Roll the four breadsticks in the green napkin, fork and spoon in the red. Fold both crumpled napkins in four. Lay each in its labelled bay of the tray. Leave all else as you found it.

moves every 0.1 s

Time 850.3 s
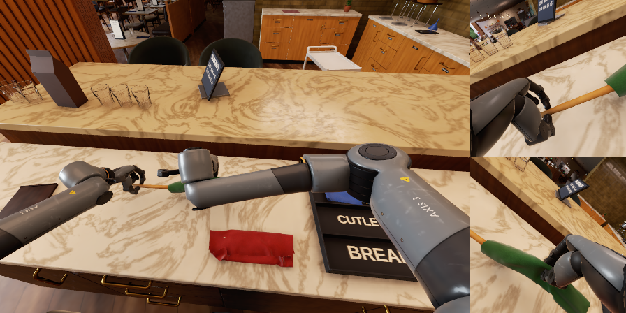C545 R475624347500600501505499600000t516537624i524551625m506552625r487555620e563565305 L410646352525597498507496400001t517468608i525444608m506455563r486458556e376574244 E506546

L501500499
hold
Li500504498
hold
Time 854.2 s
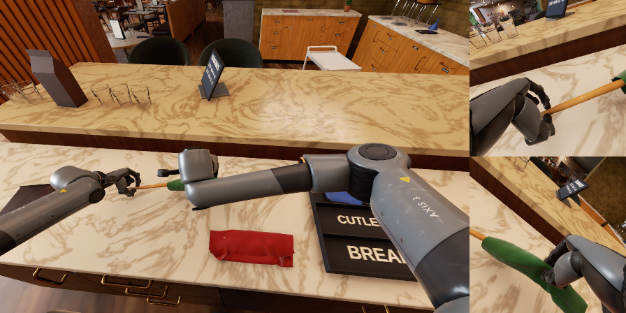C545 R475624347500600501505499600000t516537624i524551625m506552625r487555620e563565305 L406649350536593497513492401001t517467607i525444608m506455563r486458556e376573244 E506546

L502499499
L504499500
L505499500
L506498499
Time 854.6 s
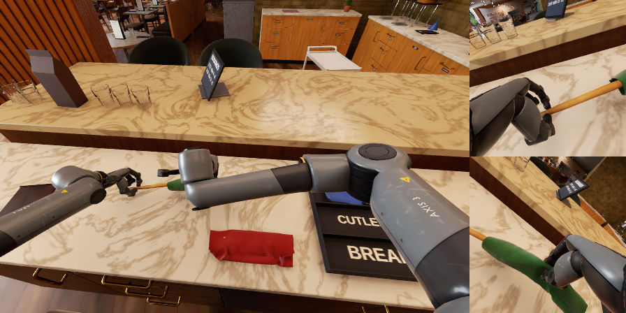C545 R475624347500600501505499600000t516537624i524551625m506552625r487555620e563565305 L407648350536593497513492401001t517467607i525444608m506455563r486458556e376573243 E506546

L506498499
L506498499
L507498499500500499500
L507498499e500498501
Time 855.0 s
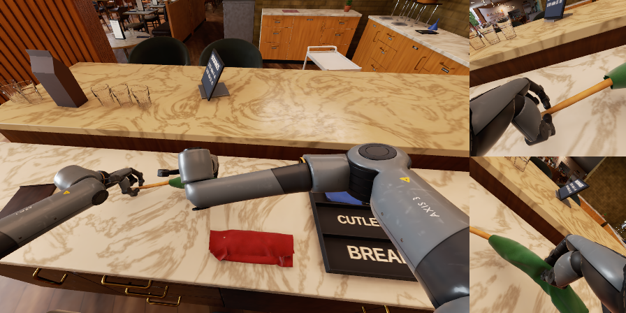C545 R475624347500600501505499600000t516537624i524551625m506552625r487555620e563565305 L410648350536593497513492401001t518467607i525443608m506455563r486458556e376573243 E506546

L507498500
L506498500
L506499499t500495497i500505498
L506498499
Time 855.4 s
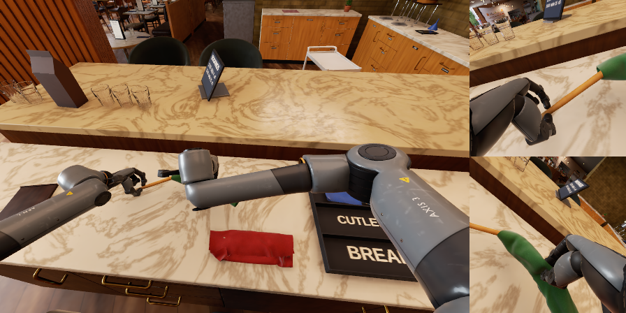C545 R475625347500600501506499600000t516537624i524551625m506551625r487555620e563565305 L412647350536593497513492401002t519467607i525443609m506455563r486458556e376574243 E506546

L506498499
L504499499
L503499499
L502499500
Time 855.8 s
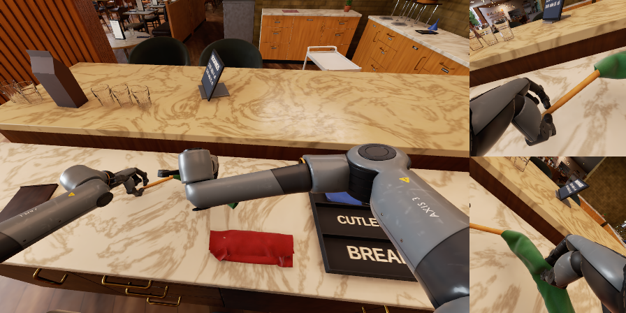C545 R475625347500600501506499600000t516537624i524551625m506551625r487555620e563565305 L414647350536593497513492401002t519468607i525443609m506455563r486458556e377574243 E506546

hold
hold
hold
hold
L499500500t499494498
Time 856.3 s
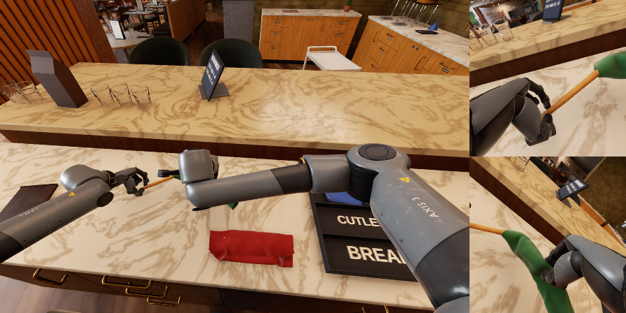C545 R475625347500600501506499600000t516537624i524551625m506551625r487555620e563565305 L414647350536593497513492401002t519468607i525443609m506455563r486458556e377574243 E506546

L498500500500500501500
L496500500
L495501499500501502500
L493501499
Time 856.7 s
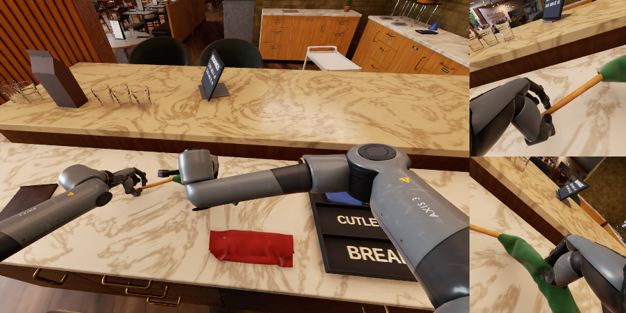C545 R475625347500600501505499600000t516537624i524551625m506551625r487555620e563565305 L412647350534594497513492401001t517467607i525443609m506455563r486458556e376574243 E506546

L493501500501500502500
L493500500t500497499i500503499m500500501r500500501
L492501500500500502500
L492501500500500502500t501495499i500505498
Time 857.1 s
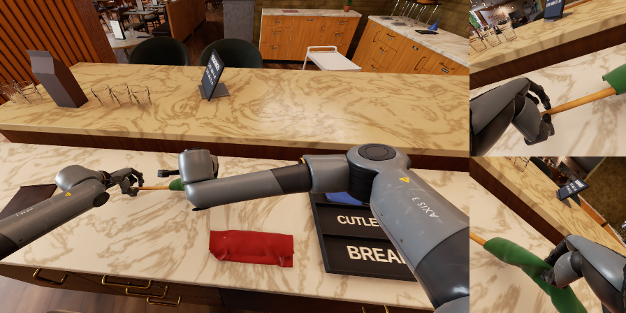C545 R475625347500600501505499600000t516537624i524551625m506551625r487555620e563565305 L409648350532595497513493401000t516466607i525444609m506455564r486458557e376573243 E506546

L493501500500500502500t501495498
L493500500i499506497
L494500500500500501500t501494498
L495501500500500501500r500500499
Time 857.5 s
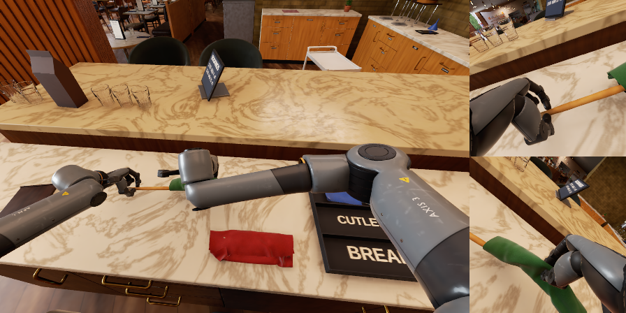C545 R475625347500600501505499600000t516537624i524551625m506551625r487555620e563565305 L406648350530595497513493401000t516466607i525444609m506455564r486458557e376572243 E506546

L497501499500500501500
hold
hold
L500500500
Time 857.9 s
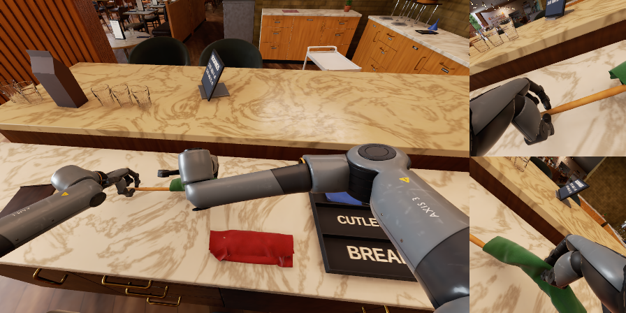C545 R475625347500600501505499600000t516537624i524551625m506551625r487555620e563565305 L405648350530595497513493401000t516466607i525444609m506455564r486458556e376572243 E506546

hold
hold
hold
hold
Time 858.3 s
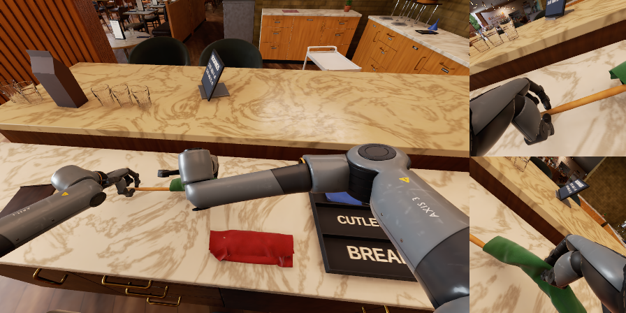C545 R475625347500600501505499600000t516537624i524551625m506551625r487555620e563565305 L405648350530595497513493401000t516466607i525444609m506455564r486458556e376572243 E506546

hold
hold
hold
hold
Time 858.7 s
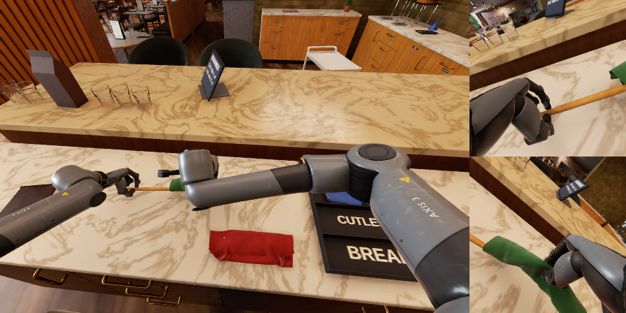C545 R475625347500600501505499600000t516537624i524551625m506551625r487555620e563565305 L405648350530595497513493401000t516466607i525444609m506455564r486458556e376572243 E506546

L498500500
L496500500
L494500500
L492500501
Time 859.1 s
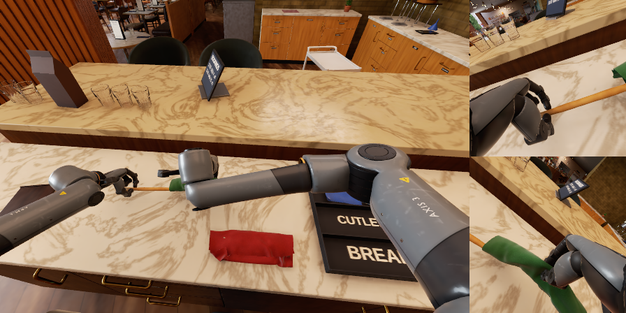C545 R475625347500600501505499600000t516537624i524551625m506551625r487555620e563565305 L403648350530595497513493401000t516466607i525444609m506455564r486458556e376571243 E506546

L490500501500500501500
L489501501
L487501501
L486501501500500501500
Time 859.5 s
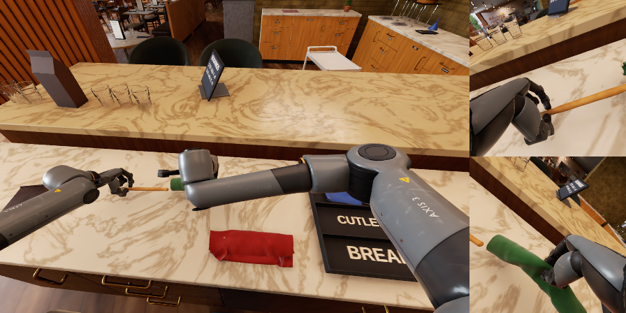C545 R475625347500600501505499600000t516537624i524551625m506551625r487555620e563565305 L398649350529596497513493401000t516466607i525444609m506455564r486458556e375570243 E506546

L486501501
L486501501501500501500
L485501501
L484501501500500502500t503495498i500507496
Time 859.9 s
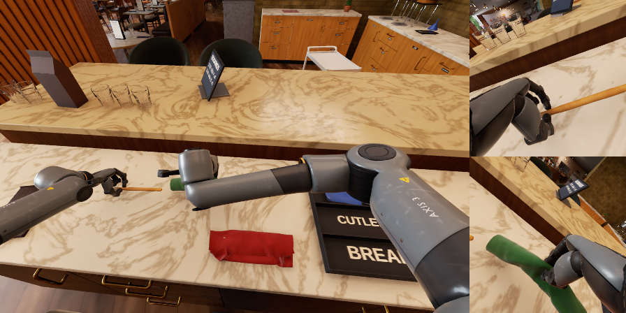C545 R475625347500600501505499600000t516537624i524551625m506551625r487555620e563565305 L392649351528596498513494401000t516466607i525444609m506455564r486458556e375568244 E506546

L483501502500500503500
L481501502500500503500
L480501502501501504500
L479501502501501506500
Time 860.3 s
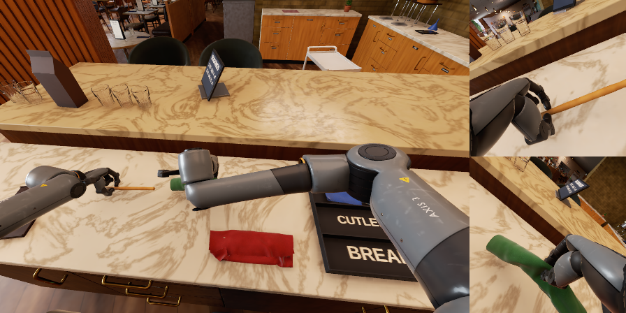C545 R475625347500600501505499600000t516537624i524551625m506551625r487555620e563565305 L384650351523597498513495401000t517466608i525444609m506455564r486458556e375567245 E506546

L478502502500501507500
L479502502500501506500
L480502502501501506500
L481502502501501506500
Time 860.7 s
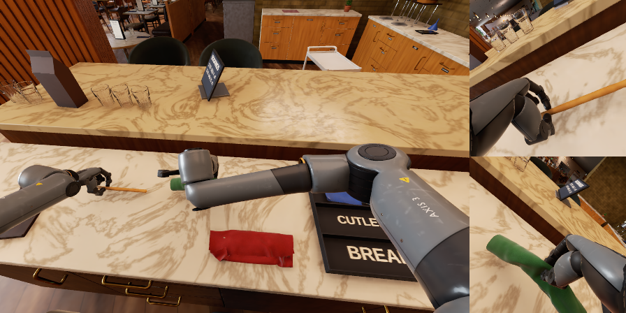C545 R475625347500600501505499600000t516537624i524551625m506551625r487555620e563565305 L373651352513599499511497401000t517466608i525444609m506455564r486458556e375567246 E506546

L482503502501501506500
L482503502501501505500
L483504502501500505500
L483504502501500505500
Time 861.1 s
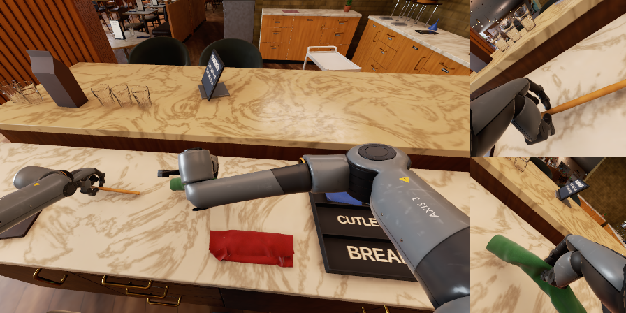C545 R475625347500600501505499600000t516537624i524551625m506551625r487555620e563565305 L366653353506600499511499401000t517466608i525444609m506455564r486458556e375569247 E506546

L485504502500501505500
L488504502500501504500
L492505501
L496506500501500501500
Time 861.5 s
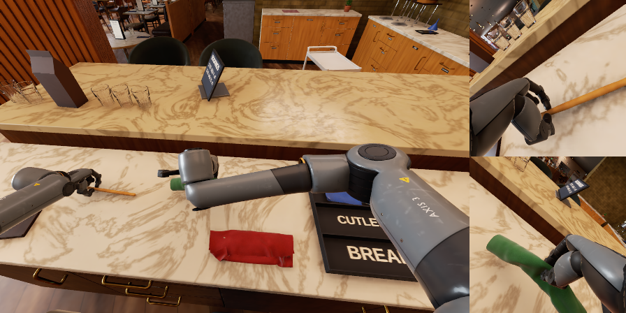C545 R475625347500600501505499600000t516537624i524551625m506551625r487555620e563565305 L360655354501600500510500400000t517466608i525444609m506455564r486458556e376570249 E506546

L499505500
L500506500500500501500
L500505500
L500506500
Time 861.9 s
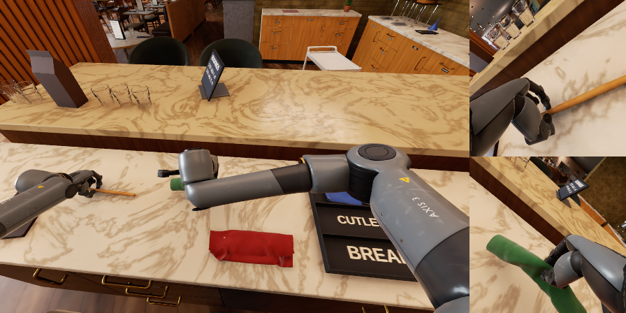C545 R475625347500600501505499600000t516537624i524551625m506551625r487555620e563565305 L360657354500600500509500400000t517466608i525444609m506455564r486458556e377572249 E506546

L500506499
L500506499
L500504500
L500503500
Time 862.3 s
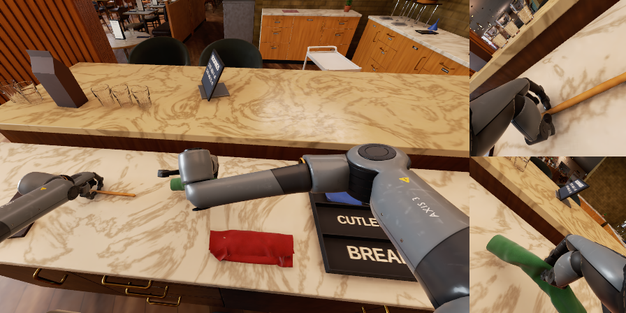C545 R475625347500600501505499600000t516537624i524551625m506551625r487555620e563565305 L360660354500600500509500400000t517467608i525445609m506455564r486458556e377574250 E506546

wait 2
L500501500
Lt501496498i500505497
Lt500498499i500502499
Lt500501500i500499500
Lt500501500i500498500
Lt500502500i500498500
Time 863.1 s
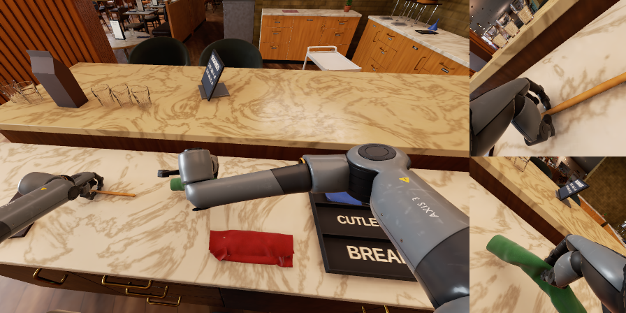C545 R475625348500600501505499600000t516537624i524551625m506551625r487555620e563565305 L360660354500600500509500400002t517468608i525443609m506455564r486458556e377574250 E506546

Lt500503500i500497500
Lt501506500i501492500m500500502r500501502
Lt501510500i501487500m500501505r500501505
Lt501507500i501490500m500502507r500501505
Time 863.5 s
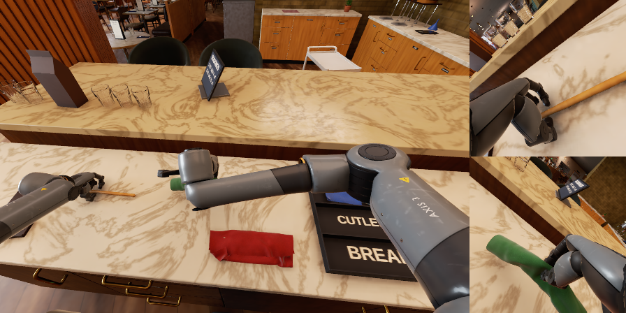C545 R475625347500600501505499600000t516537624i524551625m506551625r487555620e563565305 L360660354500600500509500400015t517476607i526433609m506456567r487459559e377574250 E506546

Lt500503500m500501507r500501505
Li500499500m500500506r500501505
Lr500501505
hold
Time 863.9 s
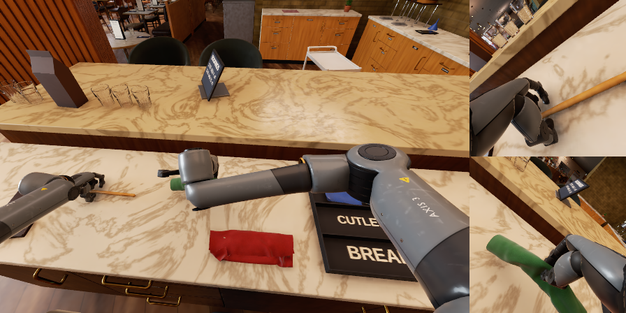C545 R475625347500600501505499600000t516537624i524551625m506551625r487555620e563565305 L360660354500600500509500400017t517477607i526431609m506456574r487460566e377574250 E506546

Lm500500501
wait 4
L500497500
L500494500
L500491500
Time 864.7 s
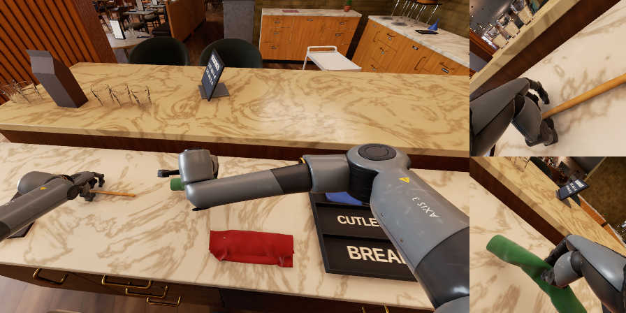C545 R475625347500600501505499600000t516537624i524551625m506551625r487555620e563565305 L360659354500600500509500400017t517477607i526431609m506456575r487460566e377574250 E506546

L501489500
L501487500
L500486499
L500485500
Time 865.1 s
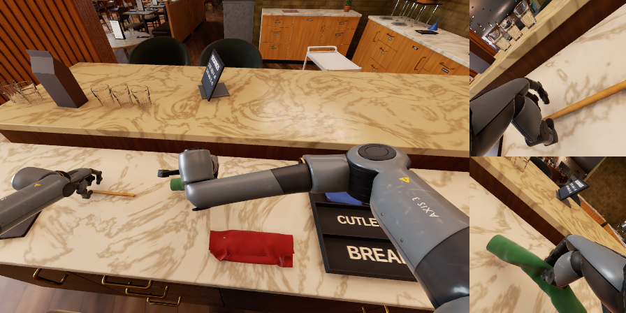C545 R475625347500600501505499600000t516537624i524551625m506551625r487555620e563565305 L360654354500600500509500400017t517477607i526431609m506456575r487460566e376570249 E506546

L501487500
L501491500
L500493500
hold
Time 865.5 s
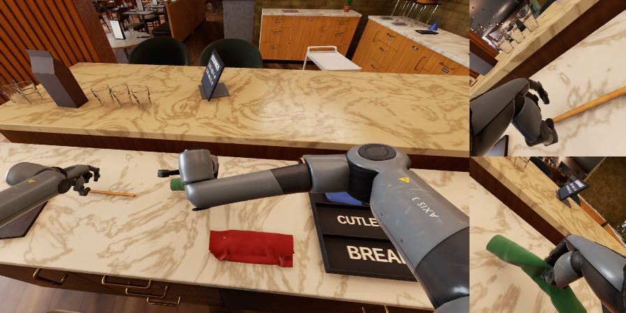C545 R475625347500600501505499600000t516537624i524551625m506551625r487555620e563565305 L360649354500600500510500400017t517477607i526431609m506456575r487460566e375567248 E506546

hold
hold
Lt500500501i500499502m500500501
Lt500505508i500492510m500499512r500501505
Lt499518515i502478516m500489532r500497526
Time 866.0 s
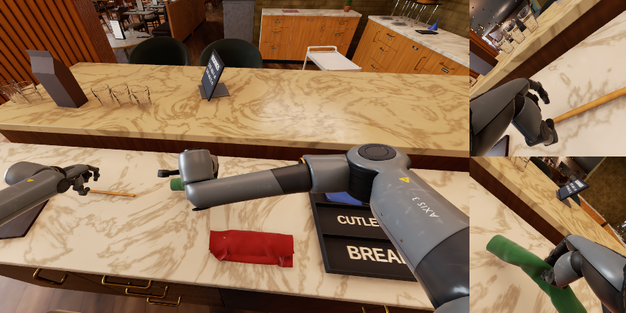C545 R475625347500600501505499600000t516537624i524551625m506551625r487555620e563565305 L360649354500600500509500400019t517478610i526428613m506457578r487460568e375567248 E506546

Lt500528513i502471512m500460545r498471550
Lt500529506i502477504m500440536r496444548
Lm500449517r495444527
Li501494499m500475502r497464505
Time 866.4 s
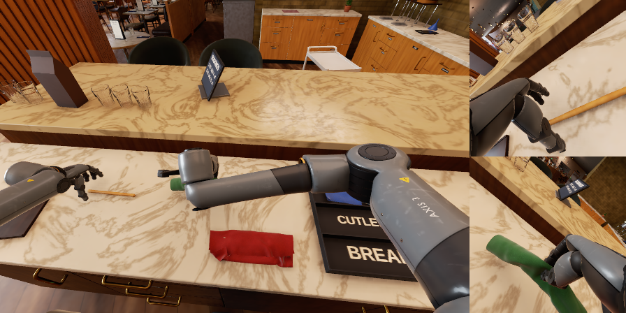C545 R475625347500600501505499600000t516537624i524551625m506551625r487555620e563565305 L360649354500600500509500400092t517509623i529398624m506402626r484413623e375567248 E506546

Lt500504499i500496499m500490499r498481498
hold
Lm500497500r499494499
hold
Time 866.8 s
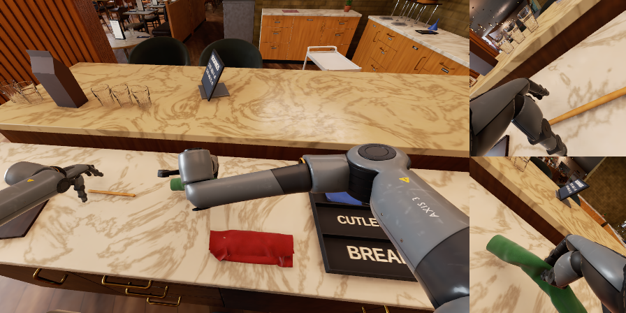C545 R475625347500600501505499600000t516537624i524551625m506551625r487555620e563565305 L360649354500600500509500400096t517513622i529398625m506393625r482394621e375567248 E506546

hold
hold
R499500502 L502499502500502500500t500489502i500502500m500505500r500505500
R498500504 L505498505500503499500t500483502i499508500m500510500r501511500
R496500508500499500500 L507497509501505499500t500483502i499510500m500512500r501512500
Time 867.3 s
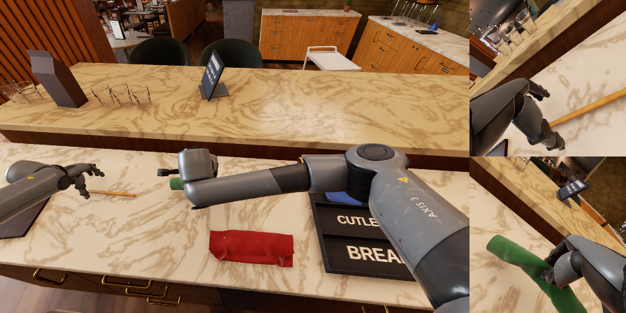C545 R474625349500600501505499600000t516537624i524551625m506551625r487555620e562565306 L361649356500600500506500400082t517501624i528405626m506400625r483401621e375567249 E506546

R495500511 L509498511501507500500t500487500m500512500r501512500
R494501512500498500500 L511497512501508500500t500488500i499507499m500512500r501512500
R494501513 L512497513501508500500t500487500i499509500m500512500r501512500
R493501513500499500500 L512497513501508500500t500485500i499510500m500512500r501512500
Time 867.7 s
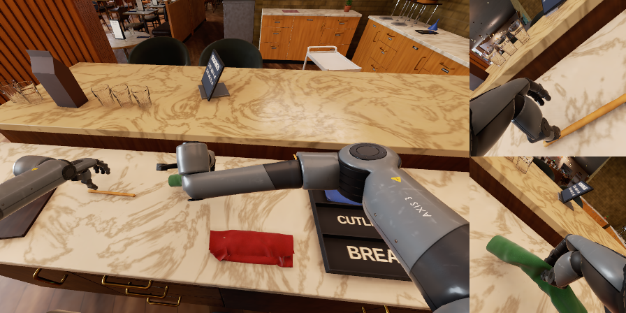C545 R471625354500600501503499600000t516537624i524551625m506551625r487555620e559565306 L366648361500600502494502400053t517485624i527415625m506415625r484416621e376569253 E506546

R493500513500499500500 L512496513501509499500i499511500m500512500r501512500
R493500513500498500500 L511496513501509499500t500493500i499511500m500512500r501512500
R494501513 L511496514501509500500t500499500i499511500m500507500r500505500
R494501513501498501500 L512497514501509500500t500498500i499507500m500505500r500505500
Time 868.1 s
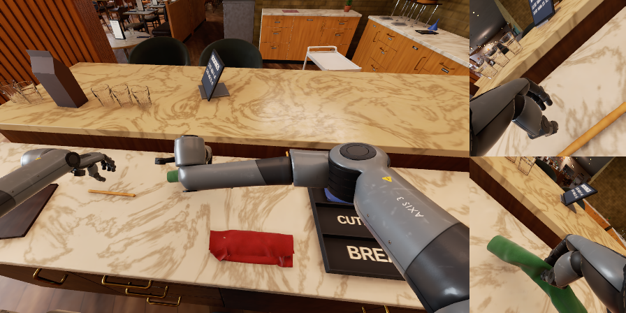C545 R468626359500600500501500600000t516537624i524551625m506551625r487555620e555565306 L370646366502600503482503402033t517477624i526427625m506427625r485428621e378572258 E506546

R494501513 L512497513501509500500t500499499i500503499m500501499
R494501513500499500500 L512496513501508500500t500494499i500503499m500503500
R493501512500498500500 L512496513501508499500t500499500i500501500m500501500
R493500513 L511497513501509499500t500497500i500503500m500501500
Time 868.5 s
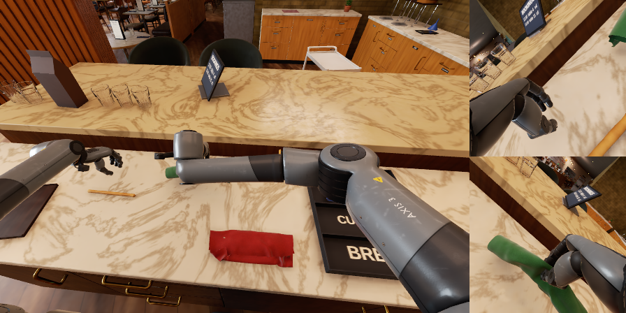C545 R466626365500600500498500600000t516537624i524551625m506551625r487555620e550565305 L376645372503600504470505405026t517473623i525432624m506430625r485431621e381575264 E506546

R493500513501499500500 L511497514502509500500t500502500i500499500m500501500
R493501513500499500500 L512497514501509500500
R493501513500498500500 L512497513501508500500
R494501513e487497499 L511496513501508500500
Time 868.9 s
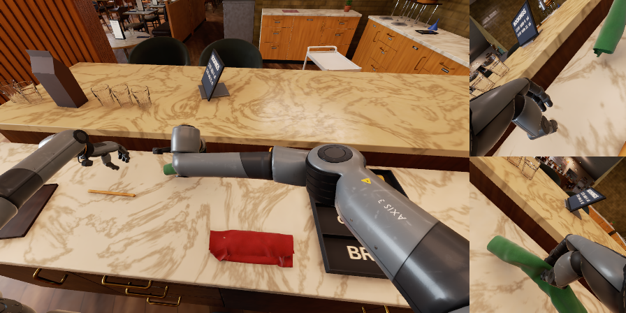C545 R462627371500600501496499600000t516537624i524551625m506551625r487555620e544565305 L381644379504600506456507411028t517475623i526431624m506431625r485431621e385577271 E506546

R494500513501499500500 L511497513501509500500
R493500513500498500500 L512496513501509499500
R493501513 L512497513501508499500
R494501512500499501500 L511497513501508500500
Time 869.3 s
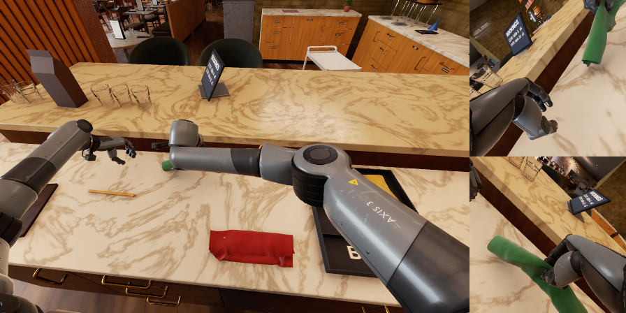C545 R459627376500600500494500600000t516537624i524551625m506551625r487555620e538564303 L386642385506600507446509416028t517475623i526431625m506431625r485431621e390578279 E506546

R494500511501499501500e486494498 L510497511501508500500
R496500509501499500500e488493498 L508497509501506500500
R498499506e492495498 L506498506500504500500
R498499502
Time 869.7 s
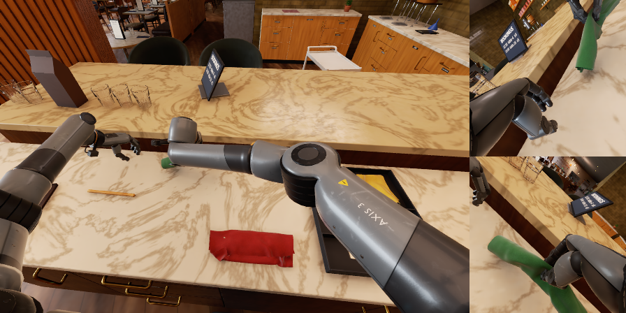C545 R457627380500600501493499600000t516537624i524551625m506551625r487555620e532562302 L389641389506600507438510422028t517475623i526431625m506431625r485431621e394578285 E506546

hold
hold
hold
hold
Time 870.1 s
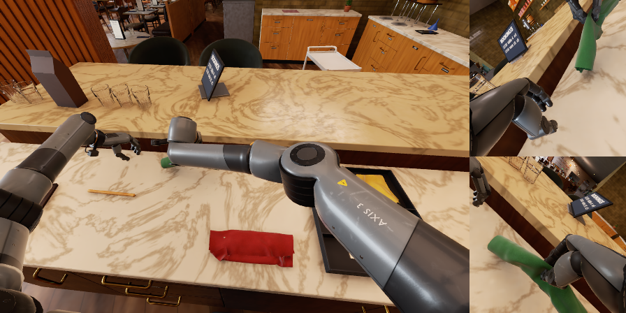C545 R457627380500600501493499600000t516537624i524551625m506551625r487555620e532562302 L389641389506600507438510422028t517475623i526431625m506431625r485431621e395578286 E506546

hold
hold
hold
hold
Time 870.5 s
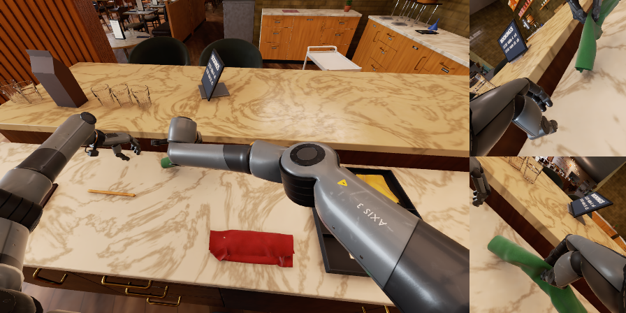C545 R457627380500600501493499600000t516537624i524551625m506551625r487555620e532562302 L389641389506600507438510422028t517475623i526431625m506431625r485431621e395578286 E506546

hold
hold
hold
R501502500500499502500
R501504499500499503500e506498503
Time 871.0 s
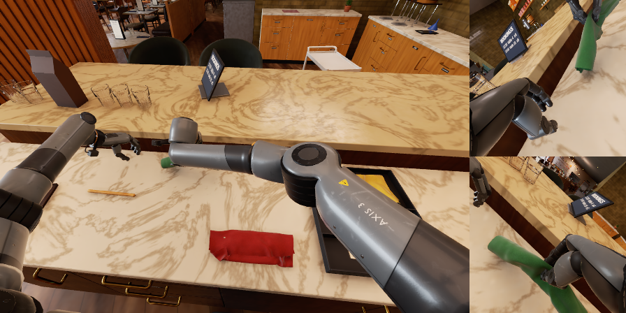C545 R457628380498600501492499600000t516537624i524551625m506551625r487555620e533562302 L389641389506600507438510422028t517475623i526431625m506431625r485431621e395578286 E506546

R501505499500500505500
R501506498499500507500
R501509497499500507500
R501509497500500506500
